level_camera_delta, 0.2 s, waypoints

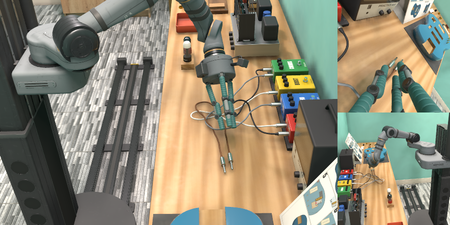R 121 799 1020, 11 63 -77, 8 -78 -62, 24. Base. Camera 884, -4 59 81, 100 6 0

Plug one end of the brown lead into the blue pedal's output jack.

R498526501500517500500 B500500500
